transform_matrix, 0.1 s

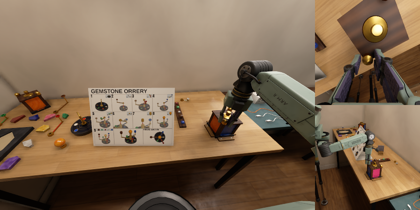R 632 -287 137, 0 0 -100, -34 -94 0, 30. Base. Camera 241 9 515, 78 8 -62, 10 -99 0
matrix: 0.940 -0.342 0.000 0.632 -0.342 -0.940 0.000 -0.287 0.000 0.000 -1.000 0.137; gripper: 0.030
base: 0.000 0.000 0.000

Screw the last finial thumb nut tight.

matrix: 0.991 0.135 0.001 0.632 0.135 -0.991 -0.001 -0.288 0.000 0.001 -1.000 0.137
